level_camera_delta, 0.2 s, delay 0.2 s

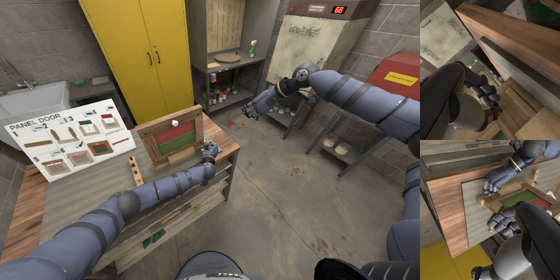R 196 345 545, -24 51 83, -59 60 -54, 69, tips 15 5 125, 21 89 125, 4 88 125, -13 89 122, -27 91 109. L -35 598 524, -55 18 81, -82 -29 -49, 5, tips 15 -37 124, 24 -56 125, 6 -58 125, -10 -43 56, -22 -42 51. Base. Head -5 46. Camera 671, 0 72 70, 100 0 0

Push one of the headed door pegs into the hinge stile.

R500500500500500500499t500500500i500500500m500500500r500500500l500501500 L490499515500500500495t500491497i499504498m500505498r500500500l501501501 B500500500 E500500
